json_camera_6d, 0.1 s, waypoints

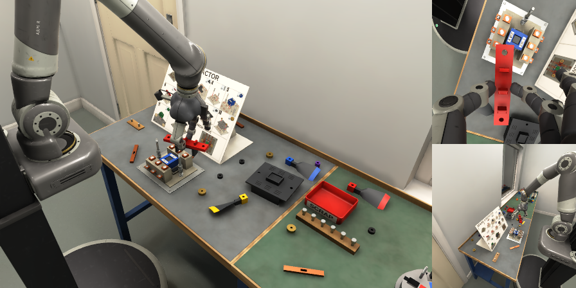R -95 -14 1090, -8 75 66, 41 -58 71, 22, tips 0 -26 175, 30 95 176, 0 19 178, -30 100 175. Base. Camera 831, -1 -80 -60
{"arm": {"position": [-0.095, -0.014, 1.090], "rotation": [-0.908, -0.330, 0.259, 0.411, -0.577, 0.706], "gripper": 0.022, "thumb": [0.000, -0.026, 0.175], "index": [0.030, 0.095, 0.176], "middle": [0.000, 0.019, 0.178], "ring": [-0.030, 0.100, 0.175]}, "base": [0.000, 0.000, 0.000]}

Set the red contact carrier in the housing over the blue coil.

{"arm": {"position": [-0.121, -0.028, 1.111], "rotation": [-0.856, -0.396, 0.332, 0.511, -0.550, 0.661], "gripper": 0.008, "thumb": [0.000, -0.009, 0.169], "index": [0.030, 0.095, 0.176], "middle": [0.000, -0.005, 0.167], "ring": [-0.030, 0.099, 0.175]}, "base": [0.000, 0.000, 0.000]}
